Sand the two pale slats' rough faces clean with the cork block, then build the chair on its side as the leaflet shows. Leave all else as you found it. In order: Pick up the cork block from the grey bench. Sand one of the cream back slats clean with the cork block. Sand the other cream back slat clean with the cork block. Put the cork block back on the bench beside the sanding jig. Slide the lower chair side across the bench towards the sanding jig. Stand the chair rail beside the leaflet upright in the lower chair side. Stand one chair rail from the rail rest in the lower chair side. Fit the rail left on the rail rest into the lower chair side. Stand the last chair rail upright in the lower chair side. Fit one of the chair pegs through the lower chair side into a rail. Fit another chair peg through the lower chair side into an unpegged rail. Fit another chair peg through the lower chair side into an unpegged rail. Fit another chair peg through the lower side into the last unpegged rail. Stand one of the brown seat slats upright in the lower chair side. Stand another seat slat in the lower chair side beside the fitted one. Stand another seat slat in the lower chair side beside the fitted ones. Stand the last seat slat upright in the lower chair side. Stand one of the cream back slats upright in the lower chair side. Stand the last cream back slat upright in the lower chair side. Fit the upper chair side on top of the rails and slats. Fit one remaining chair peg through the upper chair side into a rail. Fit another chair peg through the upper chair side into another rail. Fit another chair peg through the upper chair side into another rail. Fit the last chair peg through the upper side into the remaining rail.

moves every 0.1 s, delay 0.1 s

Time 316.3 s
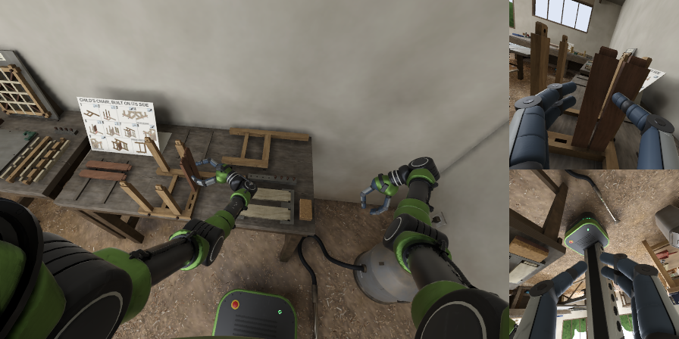C555 R617703343471585457577494436018t500482646i512517646m488517646e596632288 L438689380400500509509475597052t500535645i512466647m488466646e463650288 E508555

L489442499519500494500
L484444500519500494500
L481448500519500495500
L479454501518500495500
L478461501516499496500
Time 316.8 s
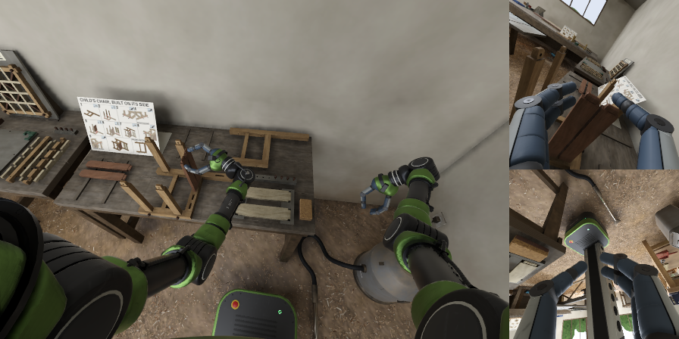C555 R617703343471585457577494436018t500482646i512517646m488517646e596632289 L434667381401507511506449586052t500535645i512466647m488466646e458654280 E508555

L483474500511499497500
L490487499
L496496499502500500500
hold
hold
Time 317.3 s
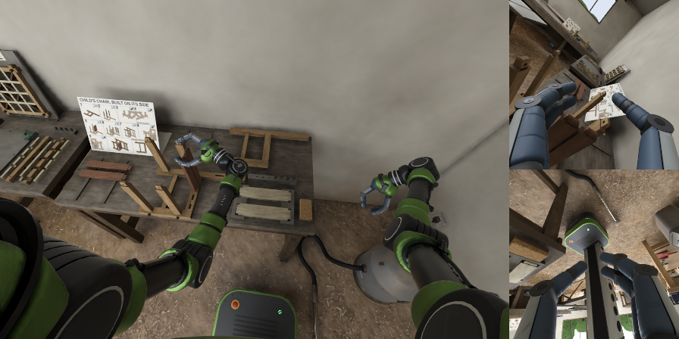C555 R617703343471585457577494436018t500482646i512517646m488517646e596632288 L429658381401509511503439579052t500535645i512466647m488466646e457654279 E508555

B500501500
B500510500
B500525500
B500540500
B500548500
B500547501
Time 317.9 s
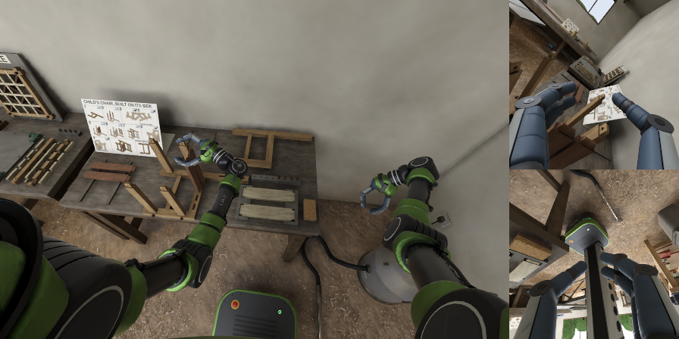C555 R615704343471585457577494436018t500482646i512517646m488517646e590633289 L427658382401509511503439579052t500535645i512466647m488466646e450654280 E508555

B500538501
B500521500
hold
hold
hold
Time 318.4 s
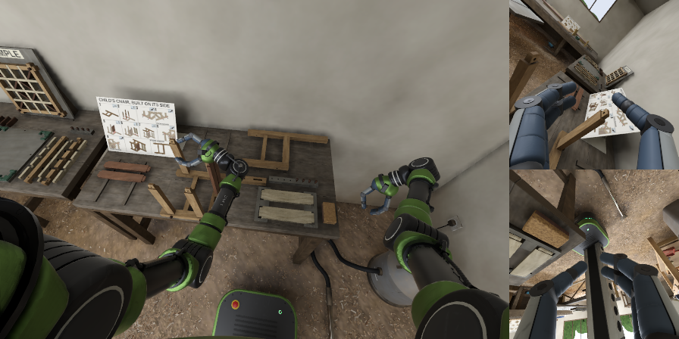C555 R619703342471586457577493436018t500482646i512517646m488517646e600632288 L431659381401509511503439579052t500535645i512466647m488466646e460654279 E508555

hold
hold
hold
hold
hold
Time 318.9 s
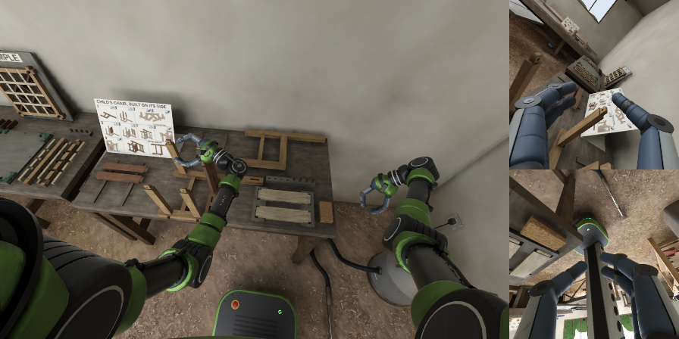C555 R617703343471586457577494436018t500482646i512517646m488517646e597632288 L429659381401509511503439579052t500535645i512466647m488466646e457654279 E508555

hold
hold
hold
hold
L481498494505495496500
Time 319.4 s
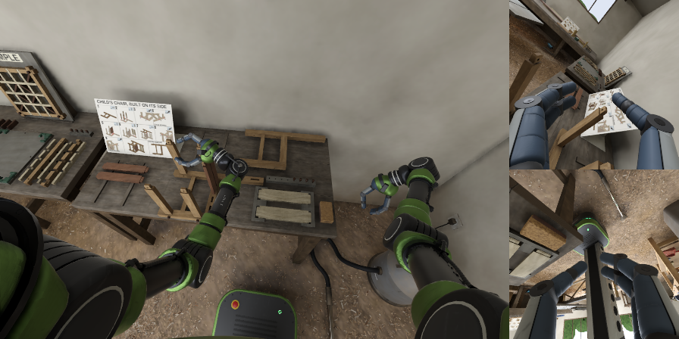C555 R617703343471585457577494436018t500482646i512517646m488517646e596632288 L429658381401509511503439579052t500535645i512466647m488466646e456654279 E508555

L466496490509489493500
L453496488513485490500
L449499490514483489500
L448501489514483489500
L448502488514483489500
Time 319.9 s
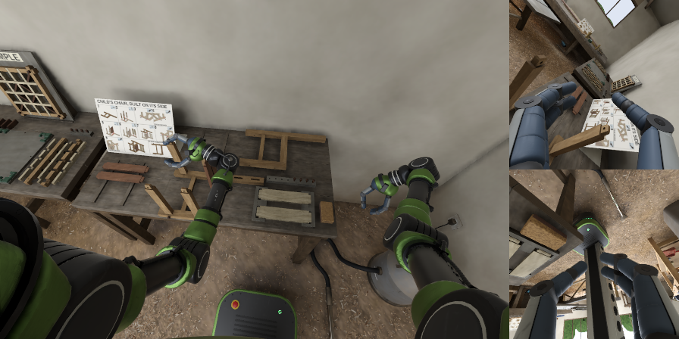C555 R617703343471585457577494436018t500482646i512517646m488517646e596632289 L414658378402519496483429568052t500535645i512466647m488466646e454653284 E508555

L449504485513483489500
L450504483514483489500
L451506482514483489500
L452508481514483489500
L453510481514483490500
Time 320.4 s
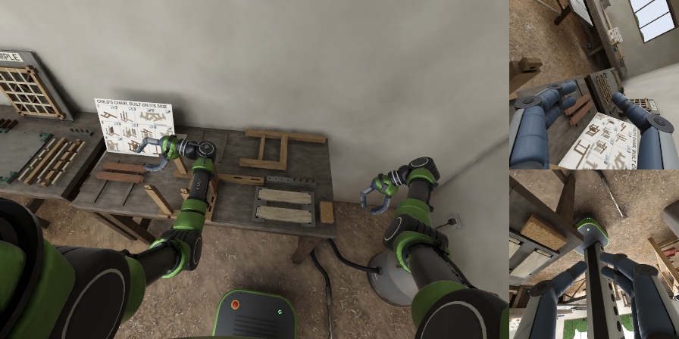C555 R617703343471585457577494436018t500482646i512517646m488517646e597632288 L393661371410537478457422545052t500535645i512466647m488466646e448651288 E508555

L453512480513483490500
L454514479513484489500
L454515478514484489500
L455516477514483489500
L456518476514483489500
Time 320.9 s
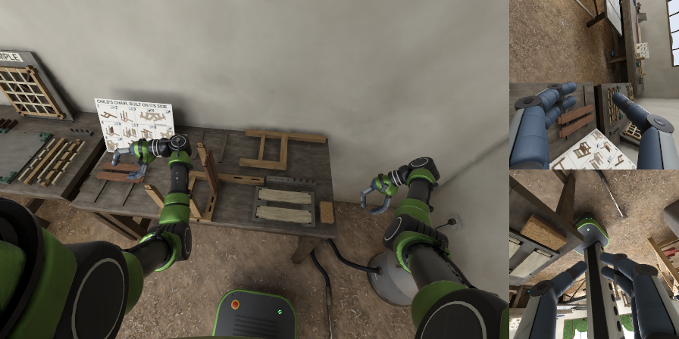C555 R617703343471585457577494436018t500482646i512517646m488517646e597632288 L374667362424556468437424516052t500535645i512466647m488466646e440649292 E508555

L456519476514483489500
L457521476514484489500
L457523475514483489500
L458524474514483490500
L458525474514483490500
